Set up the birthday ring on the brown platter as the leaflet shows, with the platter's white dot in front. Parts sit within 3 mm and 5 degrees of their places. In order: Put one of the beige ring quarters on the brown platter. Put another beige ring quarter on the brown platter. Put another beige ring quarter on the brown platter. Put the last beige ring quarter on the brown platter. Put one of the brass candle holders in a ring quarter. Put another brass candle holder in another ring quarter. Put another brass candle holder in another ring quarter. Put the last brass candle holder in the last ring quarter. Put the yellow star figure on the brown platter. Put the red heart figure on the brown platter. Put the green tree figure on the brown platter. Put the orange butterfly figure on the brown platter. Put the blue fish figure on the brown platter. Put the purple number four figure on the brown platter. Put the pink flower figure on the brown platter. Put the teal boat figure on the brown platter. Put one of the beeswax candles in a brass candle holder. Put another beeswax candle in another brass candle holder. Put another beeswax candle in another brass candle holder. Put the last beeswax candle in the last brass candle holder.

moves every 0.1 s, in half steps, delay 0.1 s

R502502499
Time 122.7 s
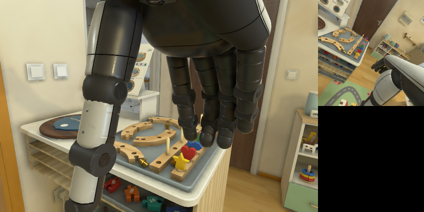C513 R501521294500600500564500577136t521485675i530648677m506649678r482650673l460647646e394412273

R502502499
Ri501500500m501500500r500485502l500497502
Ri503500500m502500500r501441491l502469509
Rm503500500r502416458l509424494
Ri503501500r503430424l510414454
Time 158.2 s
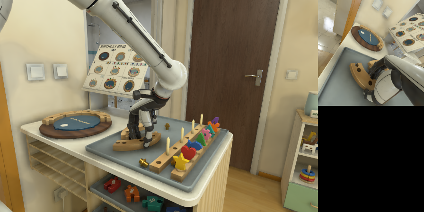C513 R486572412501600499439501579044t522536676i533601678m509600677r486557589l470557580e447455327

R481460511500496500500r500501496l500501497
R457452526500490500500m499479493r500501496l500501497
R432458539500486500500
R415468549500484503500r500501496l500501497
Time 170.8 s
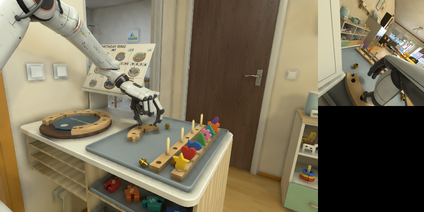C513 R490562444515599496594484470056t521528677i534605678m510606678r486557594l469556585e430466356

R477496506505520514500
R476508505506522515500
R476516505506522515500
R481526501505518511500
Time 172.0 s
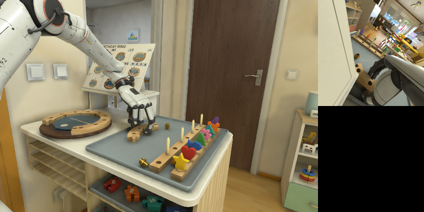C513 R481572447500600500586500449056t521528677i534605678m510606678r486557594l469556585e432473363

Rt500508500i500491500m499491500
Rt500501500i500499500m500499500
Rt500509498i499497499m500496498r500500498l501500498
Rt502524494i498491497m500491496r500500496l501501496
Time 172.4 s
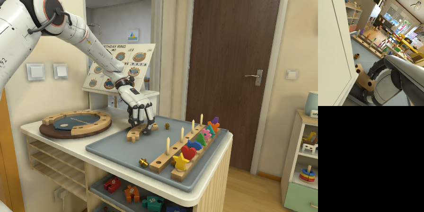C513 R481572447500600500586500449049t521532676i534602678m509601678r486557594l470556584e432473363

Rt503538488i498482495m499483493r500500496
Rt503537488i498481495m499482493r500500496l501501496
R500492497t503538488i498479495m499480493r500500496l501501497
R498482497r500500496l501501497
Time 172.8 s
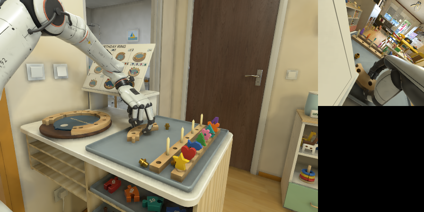C513 R481571447500600500586500449044t521535676i533600677m509600677r486557588l470557579e432473362

R486468495500494500500r500501496l500501497
R471458494500484500500r500501496l500501497
R451458491500476500500
R435468488500470500500m499481494r499501496l500501497
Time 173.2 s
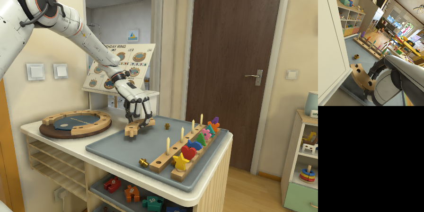C513 R476564446500600500590500456044t521535676i533600677m509599677r486558584l470558576e430469359

R426478487500466500500
R426484487500464500500
R426490487500464500500r500502498l500500499
R426492487500464500500
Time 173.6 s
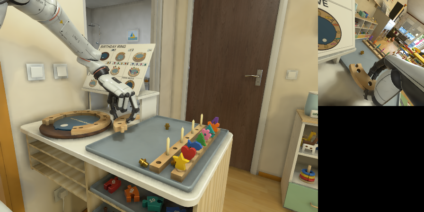C513 R458560444501600500599499484044t521535676i533600677m508599677r486559581l469559573e421459346

R426494487498464501500
R426494487498466501500
R429494487501466502500
R426494487501464502500
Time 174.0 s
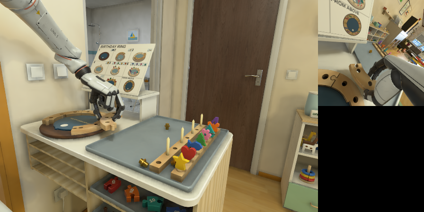C513 R442559442501600500599499512044t521535676i533600677m508599677r486560580l469559573e417454336

R426494487501464502500
R427496488500466503500
R426494487500466503500
R429494487501466502500
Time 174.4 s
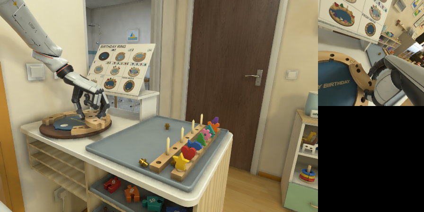C513 R425558439501600500592499538044t521535676i533600677m508599677r486560580l469559573e414451327

R429494487501464502500
R429496487498464501500
R427496488498466501500
R427496488501466502500
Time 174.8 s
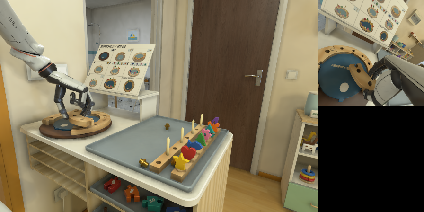C513 R410557437501600499580499560044t521535676i533600677m508599677r486560580l469559573e414449322

R429496487501466502500
R432500488500466503500
R436506490500468503500
R441512491500470503500
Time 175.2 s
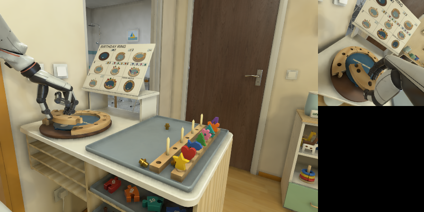C513 R395557435501600500562499578044t521535676i533600677m508599677r486560580l469559573e413448317

R461522494500480503500
R483528497500492503500
R496520498
R500506497501500502500
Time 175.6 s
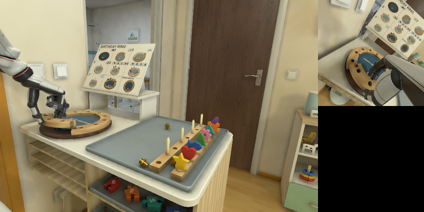C513 R387561434501600499552500586044t521535676i533600677m508599677r486560580l469559573e412448317

hold
R503500498501500502500
hold
hold
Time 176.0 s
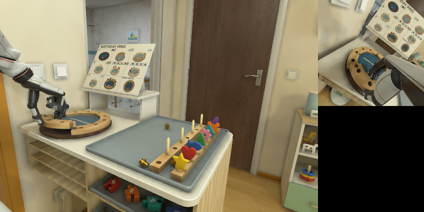C513 R387562434500600500552500586044t521535676i533600677m508599677r486560580l469559573e412448317

hold
hold
R503498500
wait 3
R502502499
R503506500500498500500
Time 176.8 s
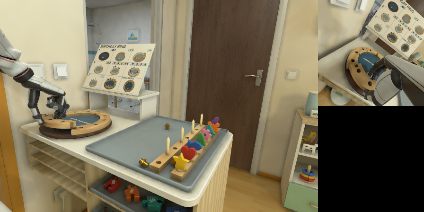C513 R387561434500600500552500586044t521535676i533600677m508599677r486560580l469559573e412448317

R504510502
R504510499498500501500t502539487i499481495r499501499
R503510498
R502510499
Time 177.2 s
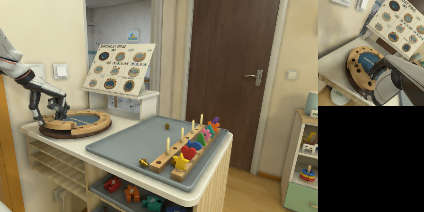C513 R387563435500600499551501586044t521535676i533600677m508599677r486561580l469559573e412449318

R502512499
R502512499
R503512498
R502512496
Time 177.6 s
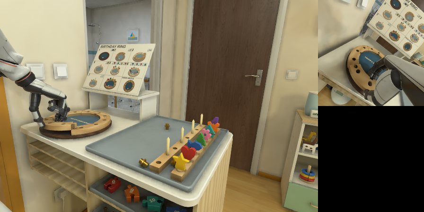C513 R387566435500600499551501586044t521534676i533599677m508599677r485561579l469559572e411449320

R502512496
R503516498
R502500499500500500500
hold
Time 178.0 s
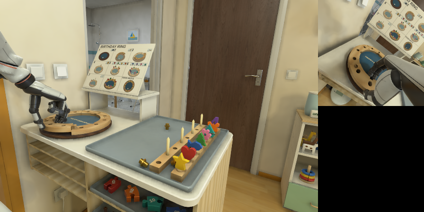C513 R387568435500600499552501586044t520534676i533599677m508599677r485561579l469559572e411449320

hold
hold
hold
hold
R503490498
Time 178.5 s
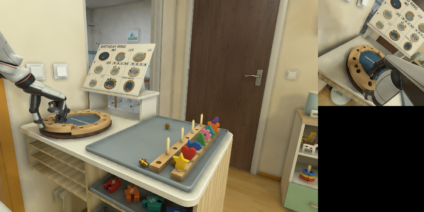C513 R387566435500600499552500586044t520534676i533599677m508599678r485561579l469559572e411449320

R503480498
R502476499
R500480497
R500490497
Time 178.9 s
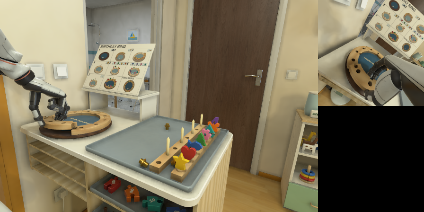C513 R387563435500600500551500586044t520535676i533599677m509599678r485561579l469559572e412449318

Rt505539487
R502500499
hold
hold
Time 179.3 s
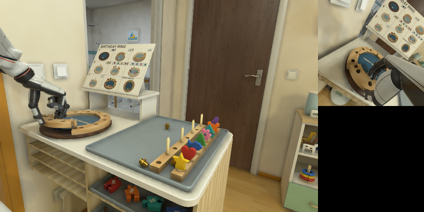C513 R387561435500600500551500586044t520535676i533599677m509599678r485561579l469559572e412448318

R503502498500500503500
R503504498500502503500
R503506498501504502500
R502506499501502502500
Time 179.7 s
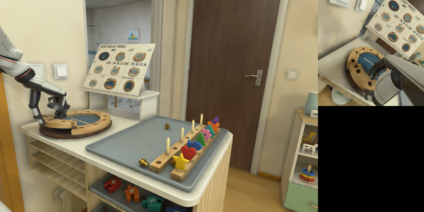C513 R387562435499600499552501586044t520535676i533599677m509599678r485561579l469559572e412448318

R502508499501502502500
R503510498
R503510498
R502510499
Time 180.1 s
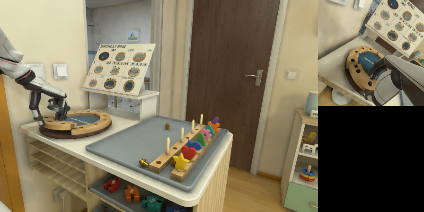C513 R387564435498600500553501585044t520535676i533599677m509599678r485561579l469559572e412449318

R502510499
R502512499
R502512499
R503510498
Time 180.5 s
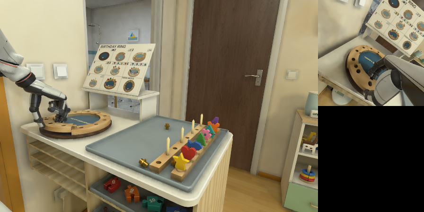C513 R387566435498600500553501585044t520535676i534599677m509599678r485561579l469559572e412449319

R503510498
R502510499
hold
Rt506540487
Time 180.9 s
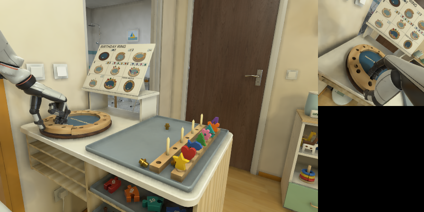C513 R387568435498600500553501585044t520534676i533599677m509599678r485561579l469559572e411449320

R502500499
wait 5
R503502498t503521495i499491498m500490497
Rt499500500i500499500m500499500
Rt500499500i500501500m500501500
Rt500499500i500502500m500502500
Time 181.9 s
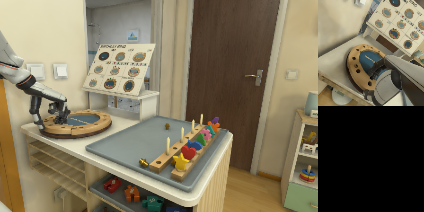C513 R388568435498600500553501585045t521533676i534600677m509600678r485561579l469559572e411449320

R502500499t500499500i500502500m500502500
Rt500498500i500503500m500502500
Rt501495500i500505500m500504500r500498505l501498503
Rt501496500i500503500m500503500l501496505
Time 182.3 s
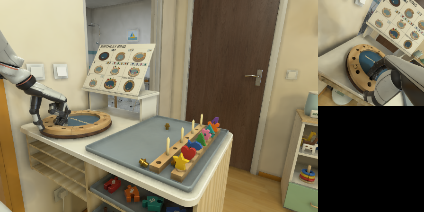C513 R388568435498600500553501585050t520531676i534602678m509602678r485561579l469559572e411449320

Rt501498500r500498510l501498507
Rr500499507l501499505
R502490499r500500505
R502468499r500500503l501500502
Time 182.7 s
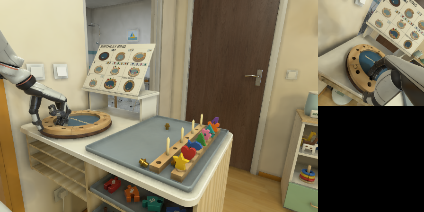C513 R388568435498600500553501585057t521527676i534605678m509605678r485558589l469556580e411449320

R506452498r500500503l501500502
R512446499l500500502
R525446504500500503500r500499502l500500503
R544456506
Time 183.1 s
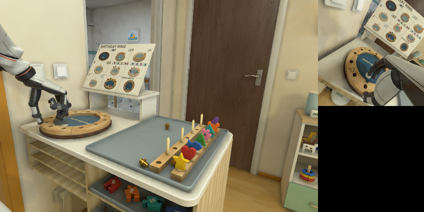C513 R389557435498600500553501585057t521527676i534605678m509605678r486558593l469556583e414448314

R553470509501500502500
R550486508502500503500
R542504507
R530524503
